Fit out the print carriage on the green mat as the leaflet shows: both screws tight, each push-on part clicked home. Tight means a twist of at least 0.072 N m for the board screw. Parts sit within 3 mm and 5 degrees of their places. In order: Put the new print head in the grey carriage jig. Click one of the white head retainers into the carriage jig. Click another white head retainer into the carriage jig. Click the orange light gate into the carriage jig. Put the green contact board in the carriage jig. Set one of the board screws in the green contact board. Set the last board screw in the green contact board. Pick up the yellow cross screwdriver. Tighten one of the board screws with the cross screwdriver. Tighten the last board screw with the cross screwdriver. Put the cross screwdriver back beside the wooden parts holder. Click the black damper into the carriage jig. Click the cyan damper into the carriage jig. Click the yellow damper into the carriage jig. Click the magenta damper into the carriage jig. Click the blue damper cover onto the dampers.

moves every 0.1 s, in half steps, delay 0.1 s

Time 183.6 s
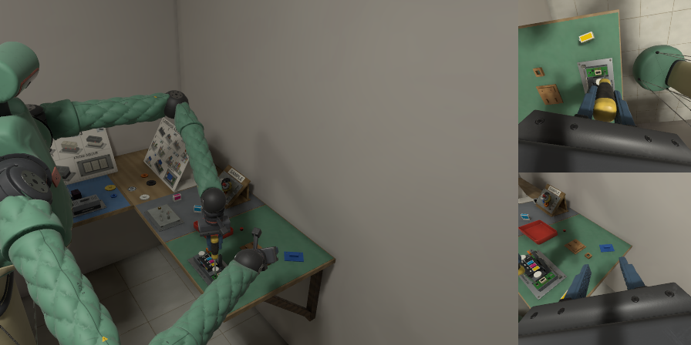C529 R518728523531547583592465486052e439685368 L469746544500600501406501466028e414642647

hold
L498500502500516500500
L498502502500532500500e509500487
L498502502500538500500
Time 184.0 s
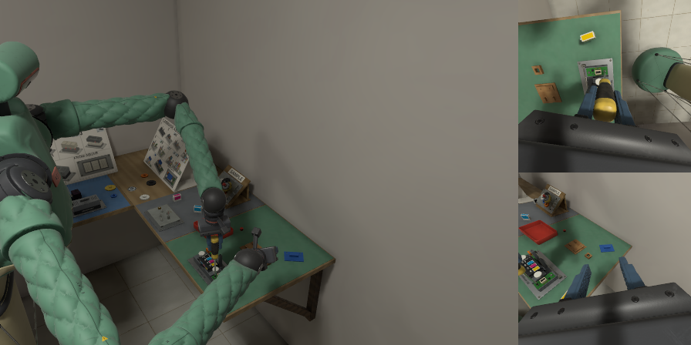C529 R518728523531547583592465486052e439685368 L469746544500600501404500472028e414642648

L498502502500534500500
L498502502500522500500
hold
hold
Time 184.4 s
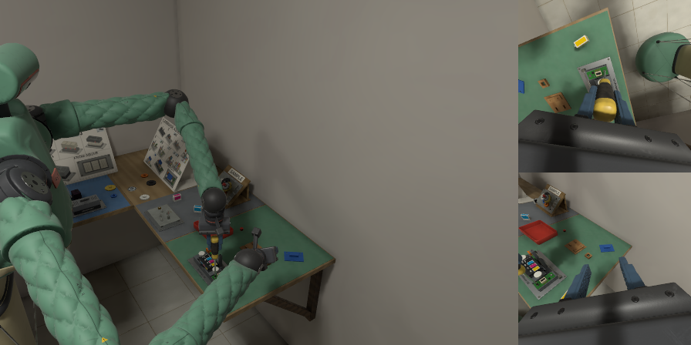C529 R518728523531547583592465486052e439686368 L469746544500600501400500491028e414641647

L500472500498498498500
L508442500496492497500
L533428500487478495500
L555444501475464493500
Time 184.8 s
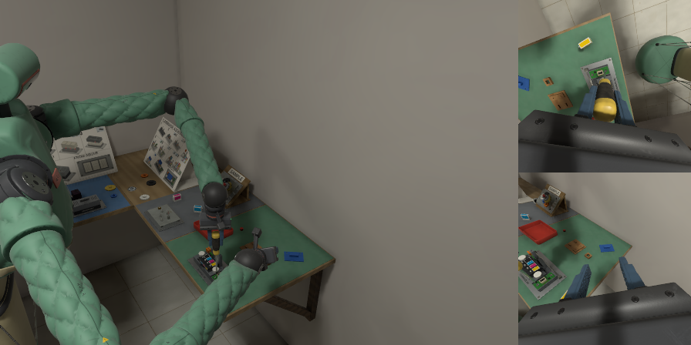C529 R518728523531547583592465486052e439686368 L471739544501600499401501487028e414638648

L571464500469454494500
L581478502466450495500
L582488500465450499500e492550509
L582490500465448501500
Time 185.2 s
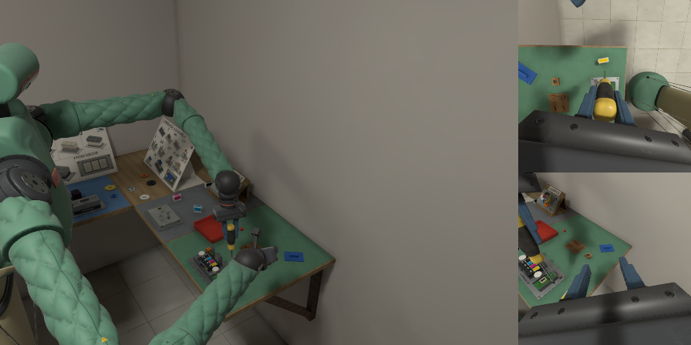C529 R518728523531547583592465486052e439686368 L486732544508597479410497456028e410643654

L578492499464450505500
L575496500463452511500
L575498500460454515500
R497498506 L576502499460456519500
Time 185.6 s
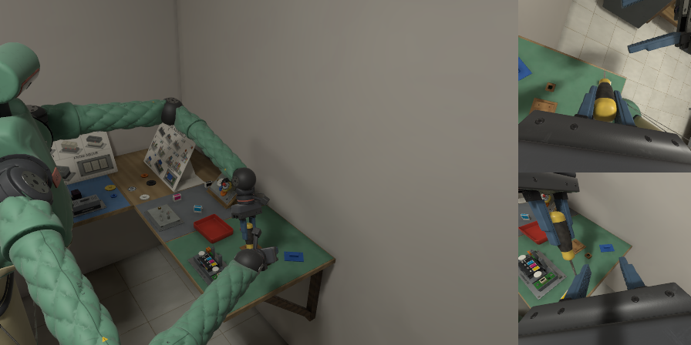C529 R518728523531547583592465486052e439685368 L501732544512591461428481433028e408653655

R504508523 L572504498459460521500
R512520543 L569504499459464521500
R519530561 L559504501464468519500
R519534567 L543502500473476515500
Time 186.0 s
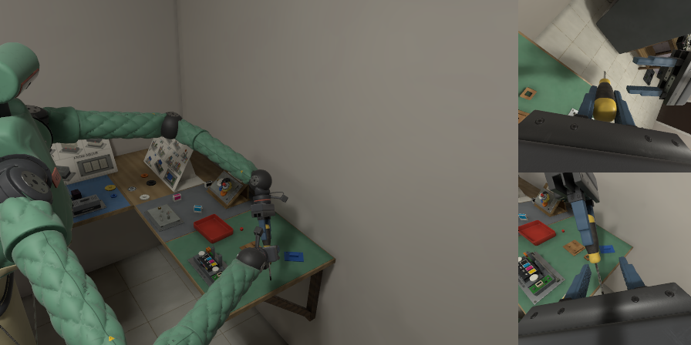C529 R520731529530547583593465486052e441689372 L518733544514577438458448426028e408667652

R516532564 L521498498484486507500
R513524549
R505512527
L496496501
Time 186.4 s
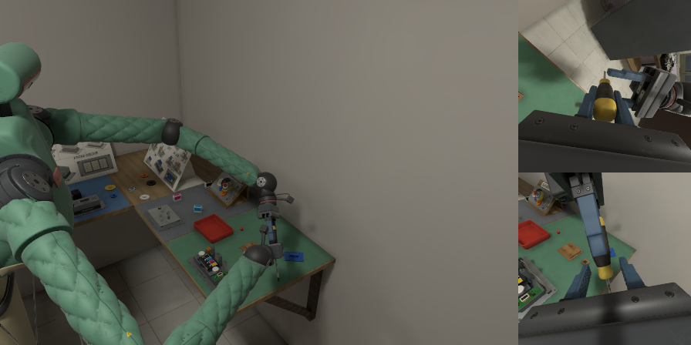C529 R525738541530547583593465486052e446699383 L523733543516572432467439428028e408674649

R496496499
hold
hold
hold
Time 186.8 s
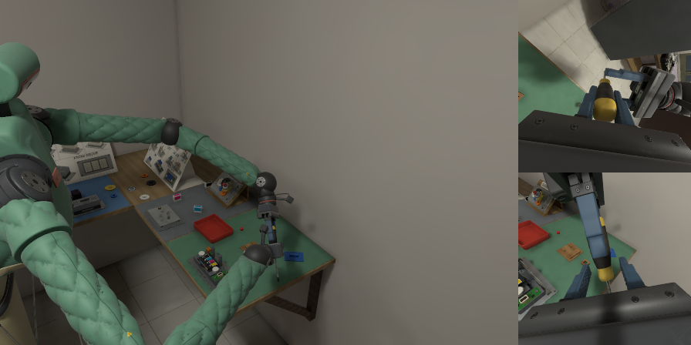C529 R524738541531547583592465486052e446699385 L523733543516572432467439428028e408674649

R498498502 L498496502
hold
hold
R496496501
hold
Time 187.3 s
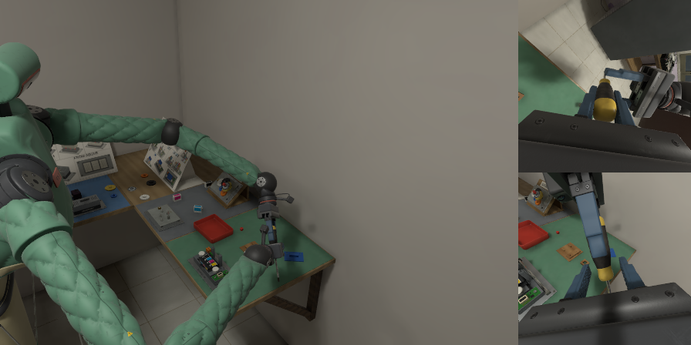C529 R525738541531547583592465486052e446699385 L523733544516572432467439428028e408674649

L498496502
R498496502500500500460
R498496502500500500460
R496496501500500500460
R495496503500500500460
R496496501500500500472
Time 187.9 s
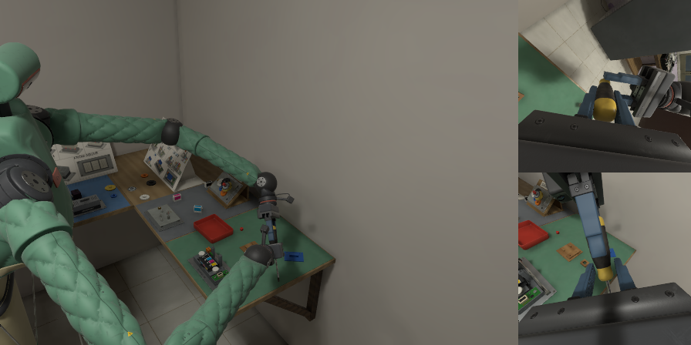C529 R525738541530547583593465486028e447699385 L523733544516572432467439428028e408674649

hold
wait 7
R496494501
hold
hold
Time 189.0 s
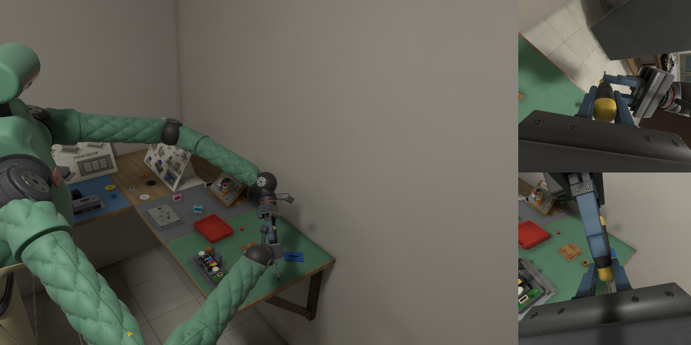C529 R525738541530547583593465486027e447699385 L523733544516572432467439428028e408674649

R496496501
L496498501500500500527
hold
hold
hold
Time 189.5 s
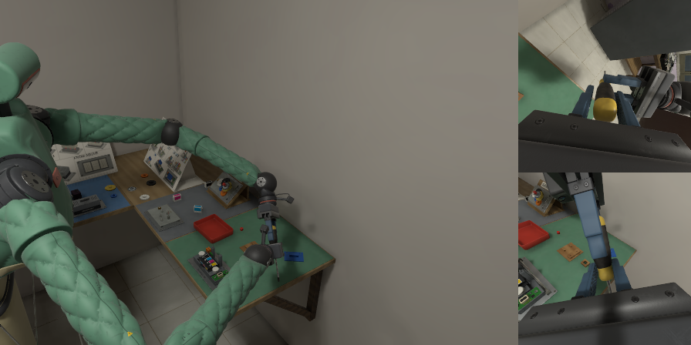C529 R525738541530547583593465486027e447699385 L523733544516572432467439428050e408674649

L497492504
L492474521
L488452542
L481434566
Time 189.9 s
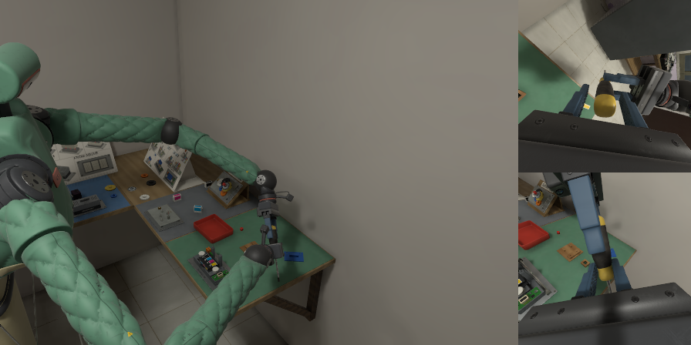C529 R525738541530547583593465486027e447699385 L522731546516572432467439428055e407673650

L474428579
L467438593e464476548
R495496505498502500500 L460456598e458486549
R491498527489508506500 L456468601e452494550
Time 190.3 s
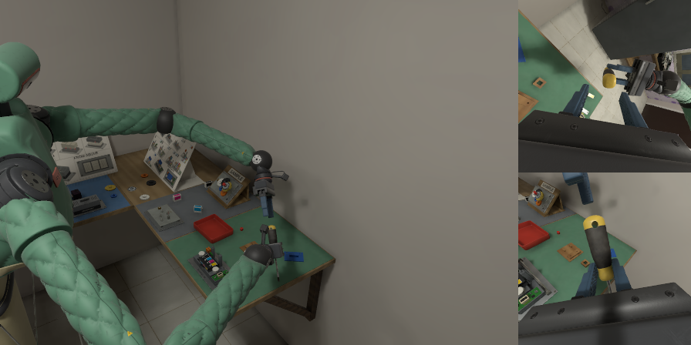C529 R524738541530547583593465486027e446699385 L517718563516572432467439428055e399666662

R484498552477518514500 L455470603e450498547
R476496579465528522500 L457470606e448496545
R474492593460534525500 L457470606498500500500e449496543
R472490602464536526500 L455470603e447496541
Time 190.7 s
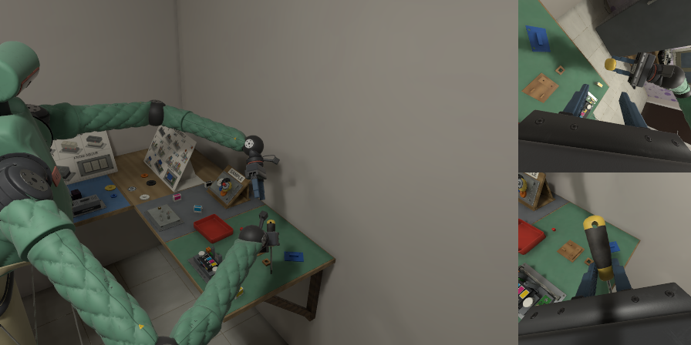C529 R521739552534565568594473479027e451704396 L509712585517572432467439428055e386663675

R469490606471538525500 L455470605e450496537
R467494608479538524500 L453468605e446494536
R465498605488536522500 L454470601e451494531
R465502605496536522500 L456468601500500500500e454494528
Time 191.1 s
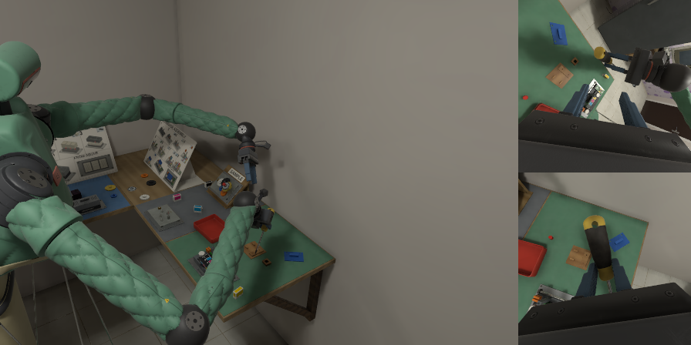C529 R516738574536582545589484458027e461711425 L500707607517571432467439428055e372661686

R465506607498536522500 L456468601e454494526
R467512606497536524500 L456470599e457496522
R467516608495536526500 L458472600500500500500e457498520
R467520606489536524500 L465476585e471500513
